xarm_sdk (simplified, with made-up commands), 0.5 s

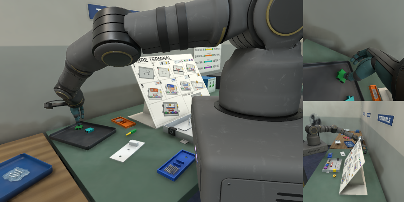R 626 -260 34, 7 -17 -98, 36 -91 19, 39, tips 13 14 105, 20 65 106, 6 65 105. Base. Camera 198 351 292, 18 -95 -27, -98 -17 -5
arm.set_servo_cartesian([626.4, -260.1, 34.5, 169.1, -0.3, 21.8])
arm.set_gripper_position(408)
arm.move_thumb(13.2, 13.7, 105.0)
arm.move_index(20.4, 65.1, 105.5)
arm.move_middle(5.6, 64.8, 104.9)
base.move(0.0, 0.0, 0.0)

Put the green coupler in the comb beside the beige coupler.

arm.set_servo_cartesian([620.2, -242.0, 46.3, 178.7, -0.1, 21.7])
arm.set_gripper_position(410)
arm.move_thumb(12.2, 13.5, 104.9)
arm.move_index(20.3, 64.8, 104.7)
arm.move_middle(5.5, 64.9, 104.9)
base.move(-0.1, -0.1, 0.0)
